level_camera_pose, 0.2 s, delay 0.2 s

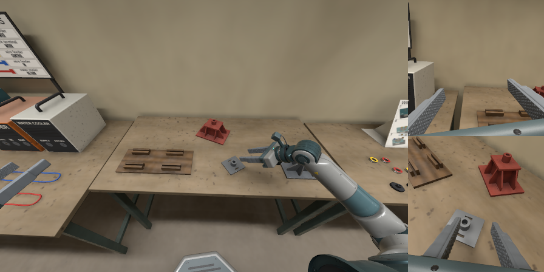R 213 532 433, -51 68 52, 71 0 70, 63. L -524 338 233, 10 7 99, 97 -23 -9, 128. Base. Camera 637, 0 68 73, 100 0 0
R553633358449568552571500570063 L369585308510507599597477491128 B500500500

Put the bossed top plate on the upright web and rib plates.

R545637357445567549566500575063 L369585308511507599597477491128
